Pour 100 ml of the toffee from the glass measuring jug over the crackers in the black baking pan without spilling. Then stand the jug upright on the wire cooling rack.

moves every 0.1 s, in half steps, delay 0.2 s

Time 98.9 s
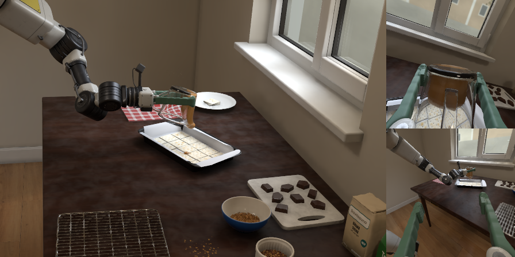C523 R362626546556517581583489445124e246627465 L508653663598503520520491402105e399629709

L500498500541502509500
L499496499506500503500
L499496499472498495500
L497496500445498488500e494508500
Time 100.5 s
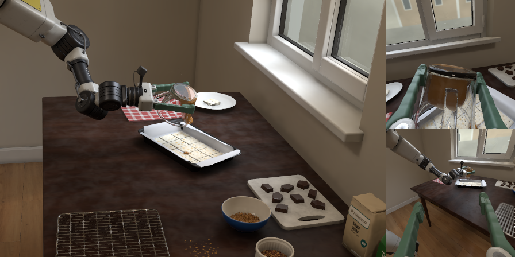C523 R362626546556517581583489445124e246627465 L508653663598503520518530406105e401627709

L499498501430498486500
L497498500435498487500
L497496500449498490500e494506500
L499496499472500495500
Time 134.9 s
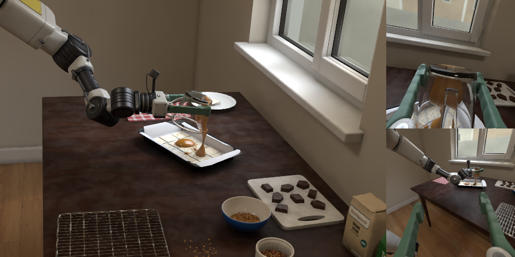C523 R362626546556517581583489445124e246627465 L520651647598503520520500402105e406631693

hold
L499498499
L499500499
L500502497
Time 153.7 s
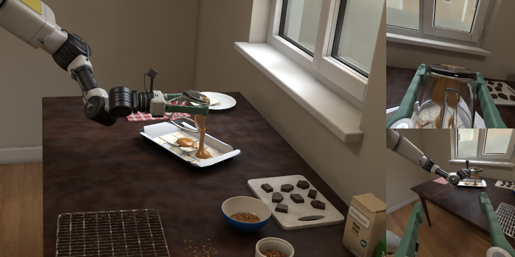C523 R362626546556517581583489445124e246627465 L518652649598503520520500402105e405631695

hold
hold
hold
hold
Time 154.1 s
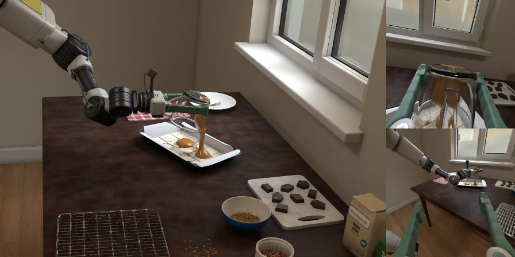C523 R362626546556517581583489445124e246627465 L518652649598503520520500402105e405631695

hold
hold
hold
hold
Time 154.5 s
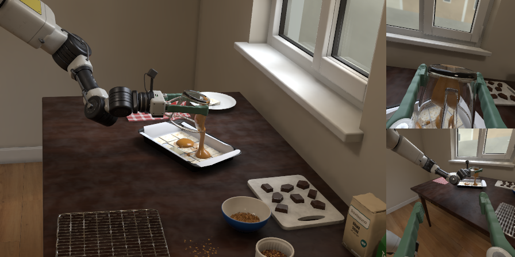C523 R362626546556517581583489445124e246627465 L518652649598503520520500402105e405631695

hold
hold
hold
hold
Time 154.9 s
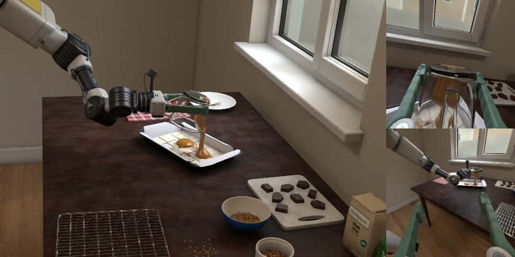C523 R362626546556517581583489445124e246627465 L518652649598503520520500402105e405631695

hold
hold
hold
hold
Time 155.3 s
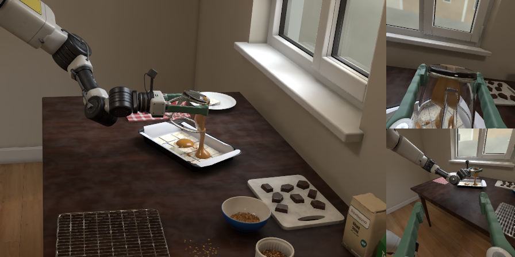C523 R362626546556517581583489445124e246627465 L518652649598503520520500402105e405631695

hold
hold
hold
hold
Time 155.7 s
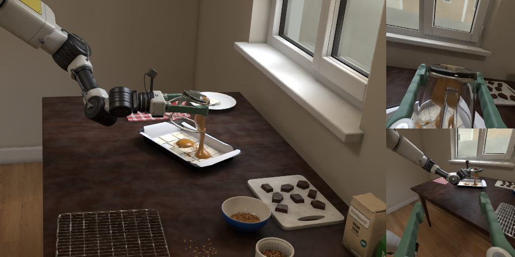C523 R362626546556517581583489445124e246627465 L518652649598503520520500402105e405631695

hold
L500494500
L500490500
hold
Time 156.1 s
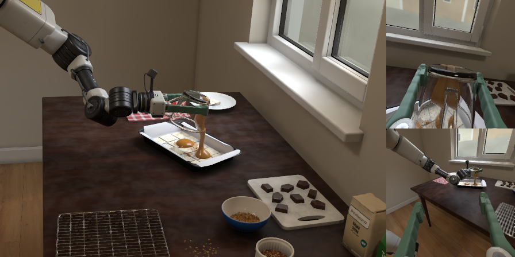C523 R362626546556517581583489445124e246627465 L518652649598503520520500402105e405631695

L497492500
L497496500
L499500501
L499502501
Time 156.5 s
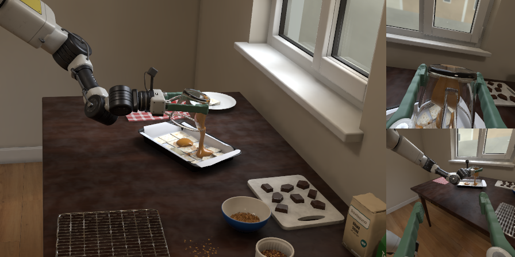C523 R362626546556517581583489445124e246627465 L518651649598503520520500402105e405630695

L497502500
L497504500
L500504500
L500502500
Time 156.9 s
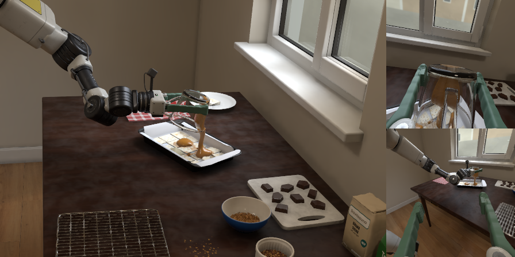C523 R362626546556517581583489445124e246627465 L518652649598503520520500402105e405631695

L497500500
hold
L499494501
L499492501
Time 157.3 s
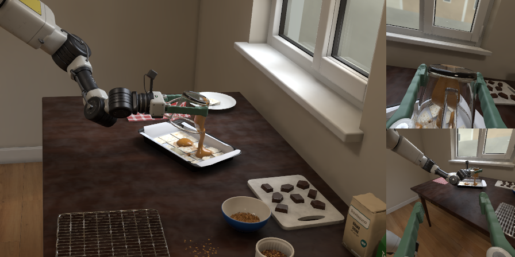C523 R362626546556517581583489445124e246627465 L518653649598503520520500402105e405631695

L499490501
L500490500
L500490500
L497492500
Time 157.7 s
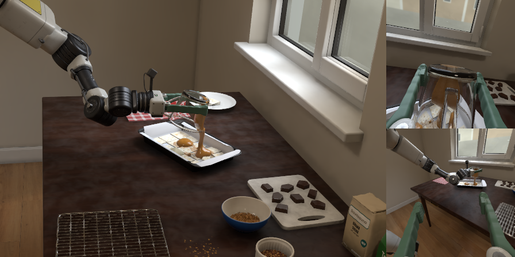C523 R362626546556517581583489445124e246627465 L518652650598503520520500402105e405631696

hold
hold
L500498500
L500502500
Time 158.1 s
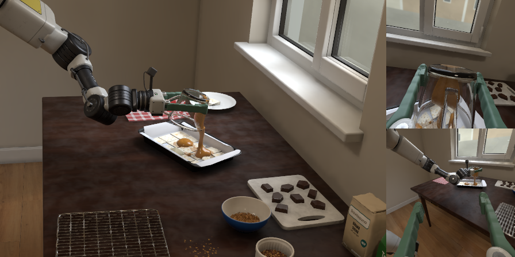C523 R362626546556517581583489445124e246627465 L517651650598503520520500402105e405630696

L497504500
L497504500
L499502501
L499502501
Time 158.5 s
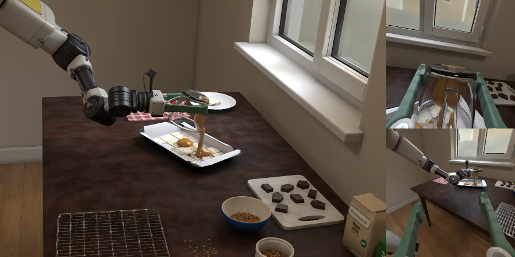C523 R362626546556517581583489445124e246627465 L517652650598503520520500402105e405631696

hold
hold
L497496500
L497492500
